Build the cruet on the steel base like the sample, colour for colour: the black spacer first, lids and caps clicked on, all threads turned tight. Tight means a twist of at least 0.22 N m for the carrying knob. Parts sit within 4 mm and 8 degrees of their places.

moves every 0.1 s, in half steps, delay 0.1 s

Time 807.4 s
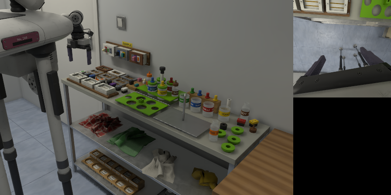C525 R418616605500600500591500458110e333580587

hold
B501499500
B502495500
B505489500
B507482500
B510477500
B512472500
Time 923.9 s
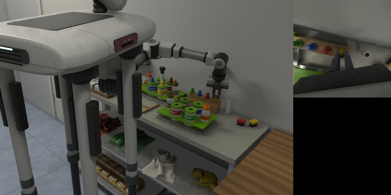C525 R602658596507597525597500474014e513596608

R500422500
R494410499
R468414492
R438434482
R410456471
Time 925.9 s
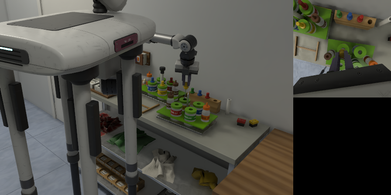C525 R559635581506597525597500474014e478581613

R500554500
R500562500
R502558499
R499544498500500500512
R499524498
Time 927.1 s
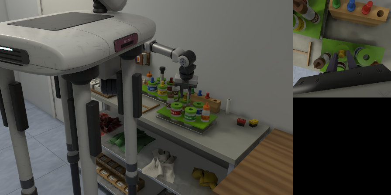C525 R559652581506597525597500474026e480588616

R500482500
R505464504
R525454516
R547462532
R569482548
R583504555500500500504
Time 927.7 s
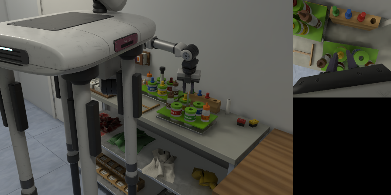C525 R563645584506597525597500474026e482585615

R588518559
R587522557
R579522553
R568520546
R552514535
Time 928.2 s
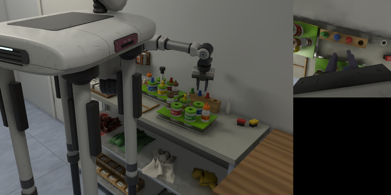C525 R583647598506597524597501474030e495589613

R537510525
R520506513
hold
hold
R502500499
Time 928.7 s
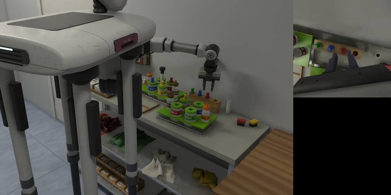C525 R592650604506597524597500474030e501592612

hold
R503510500
R503526500
R503538500
R502538499
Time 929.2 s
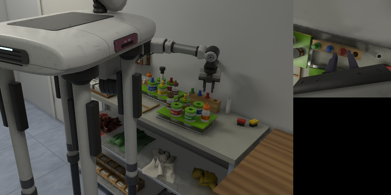C525 R592653604507597524597500474030e502593612

R500528500
R500514500
R500504500
hold
R500500500500500500470
hold
R500500500
hold
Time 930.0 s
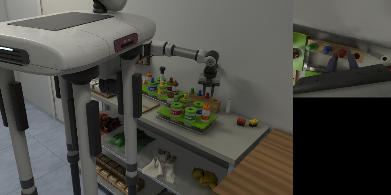C525 R592658604507597525597500474030e502595613

hold
hold
hold
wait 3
R500482500
R500460500
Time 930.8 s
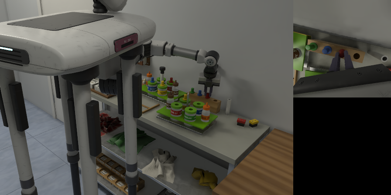C525 R592658604507597525597500474014e502595613

R501434502e496476495
R497420500
R487412490
R472414476500498500500
R451428459500494500500
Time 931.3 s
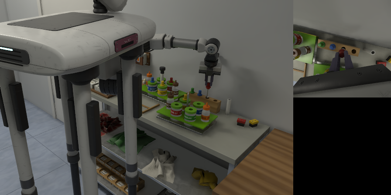C525 R591640602507597525597500474014e501589611

R433442445500492500500
R424452437500492500500
R423454436500492500500
R424454437498490501500
R423454436498490501500
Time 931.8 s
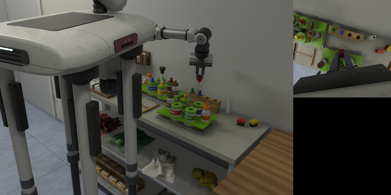C525 R574626588506596526598499480014e490578611

R421458437500490503500
R420466435498492501500
R424496437498492501500
R429528441498492501500
R444554453
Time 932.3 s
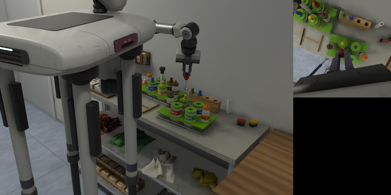C525 R555620572504597526599499488014e480571609

R459562463500496500500
R472556476500496500500
R481542485
R491522492
R498508497
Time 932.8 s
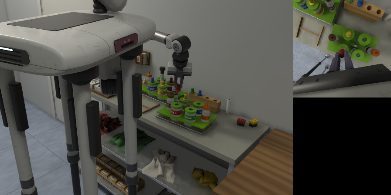C525 R547632565503597526600500491014e478573610

hold
hold
R500514500e511530514
R500530500e520552523
R499544498e520550520
R499548498
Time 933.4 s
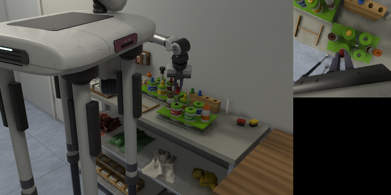C525 R546635565503597526600500491014e480578612

R500554497
R502562499
R500556500
R500544500500500500512
R500522500
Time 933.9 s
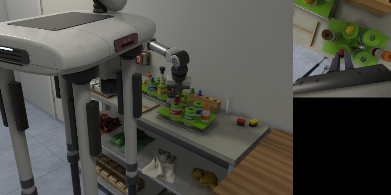C525 R546649565502597526600500491014e483585614

hold
R500502500
hold
R500500500
hold
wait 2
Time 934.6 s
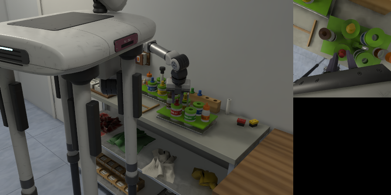C525 R546652565502597526600500491026e484586614

R500480500
R502458503
R512438516
R524434532
R543444556
R556464573498500501504
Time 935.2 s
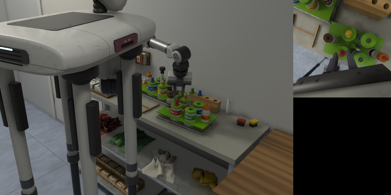C525 R549641568502597526600500491026e481582613

R563492583
R564516584
R564532584502500499500
R566536586
R566536583
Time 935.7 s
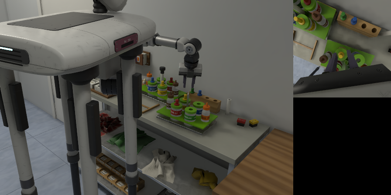C525 R563640587502597525600500491030e483585614

R565536581
R559534573e532532503
R551530567
R540522550
R531516537
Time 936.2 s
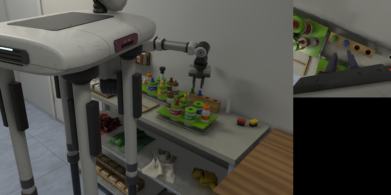C525 R578648607502597525600500491030e490592615

R516508518
hold
hold
hold
hold
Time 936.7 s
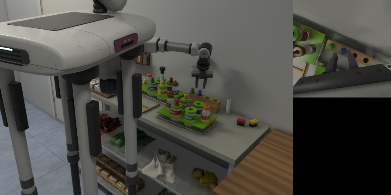C525 R582650612502597525600500491030e493594615

R503518500
R506534501
R504544499
R502536499
R499522498
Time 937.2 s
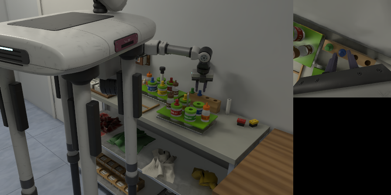C525 R583656612502597525600500491030e494596615

hold
R500500500
R500500500500500500470
hold
hold
hold
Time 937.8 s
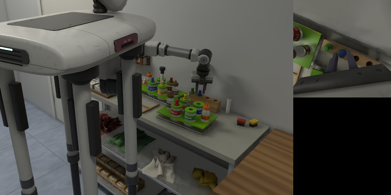C525 R583658612503597526600500491020e494597616

hold
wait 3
R500480500
R500456500
R501426502
R500412497
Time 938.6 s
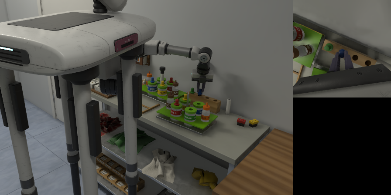C525 R583654612503597525600500491014e493595615

R495414474
R489430443
R483454415
R479470397
R478480389e519482488
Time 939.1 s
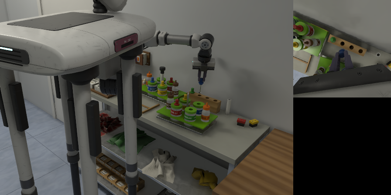C525 R581636602503597526600500491014e494585613

R478482389e526486488
R479488397e527486487
R481494409
R485500428
R491502449
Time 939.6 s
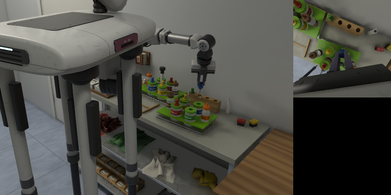C525 R576632576503597526600500491014e499581609

R495502474
R497500490
hold
hold
R501500502
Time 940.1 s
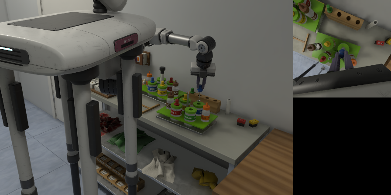C525 R574632569502597526600500491014e501580608

hold
R500502500
R502516499
R503530500
R503542500
R500546500
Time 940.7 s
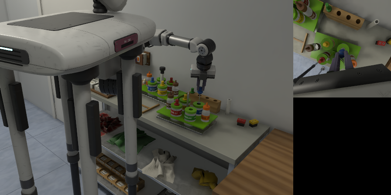C525 R575636569502597526600500491014e502581608

R499556498
R500562500
R500558500
R500542500500500500512
R499522498
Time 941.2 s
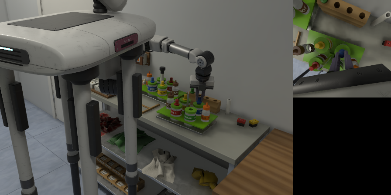C525 R575650569502597526600500491014e503587610

hold
R500502500
hold
hold
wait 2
R500482500
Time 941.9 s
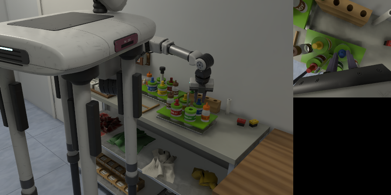C525 R575652569502597526600500491026e504588610

R500466507
R500466533
R497484562
R497498588
R495506599500500500504
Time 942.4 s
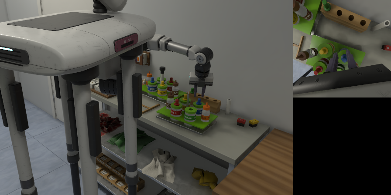C525 R574646577502597526600500491026e500586611

R496510604
R496510606
R497508605
R498508602
R497508591
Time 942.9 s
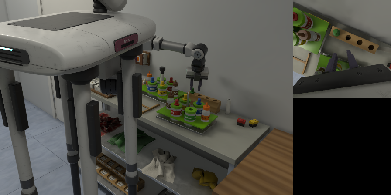C525 R573648603502597525600500491030e487590615

R495508579e480518507
R499504561
R498504544
R500502523
hold
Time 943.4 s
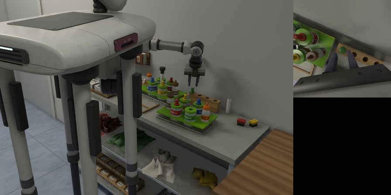C525 R573650619502597525600500491030e483593617

hold
R500500500
hold
R500508500
R503526500
R504538499
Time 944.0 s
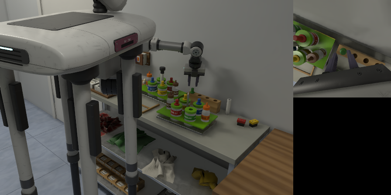C525 R573651620502597526600500491030e482593617

R502540499
R502528499
R500514500
hold
hold
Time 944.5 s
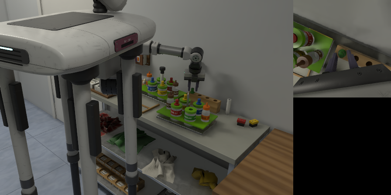C525 R573658620502597526600500491030e483597617

R500500500500500500470
hold
hold
hold
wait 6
R500482500
